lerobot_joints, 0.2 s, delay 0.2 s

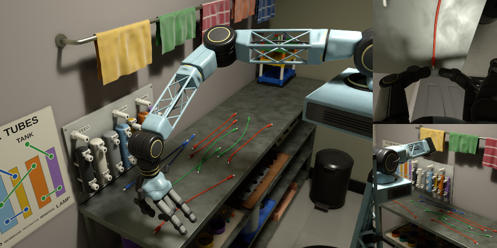R joints -20 88 62 83 -81 63 -93, 465 617 62, -5 -1 -100, -98 -21 5, 16, tips 0 -21 158, 30 125 157, 0 18 160, -30 125 157. Torso joints 753. Base. Camera -221 1161 867, 62 -64 -46, -73 -68 -4
{"j1.pos": -20.0, "j2.pos": 88.5, "j3.pos": 62.3, "j4.pos": 82.9, "j5.pos": -81.2, "j6.pos": 62.7, "j7.pos": -92.5, "grip.pos": 10, "thumb_x.pos": 0.0, "thumb_y.pos": -21.0, "thumb_z.pos": 157.9, "index_x.pos": 30.3, "index_y.pos": 124.8, "index_z.pos": 156.7, "middle_x.pos": 0.0, "middle_y.pos": 18.2, "middle_z.pos": 159.8, "ring_x.pos": -30.3, "ring_y.pos": 124.8, "ring_z.pos": 156.7, "t1.pos": 753.1, "forward.pos": 0.0, "left.pos": 0.0, "turn_left.pos": 0.0}

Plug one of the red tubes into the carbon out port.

{"j1.pos": -19.1, "j2.pos": 90.0, "j3.pos": 60.9, "j4.pos": 83.3, "j5.pos": -82.9, "j6.pos": 60.9, "j7.pos": -92.6, "grip.pos": 10, "thumb_x.pos": 0.0, "thumb_y.pos": -20.8, "thumb_z.pos": 157.8, "index_x.pos": 30.3, "index_y.pos": 124.9, "index_z.pos": 156.6, "middle_x.pos": 0.0, "middle_y.pos": 18.3, "middle_z.pos": 159.8, "ring_x.pos": -30.3, "ring_y.pos": 124.9, "ring_z.pos": 156.6, "t1.pos": 749.3, "forward.pos": 0.0, "left.pos": 0.0, "turn_left.pos": 0.0}
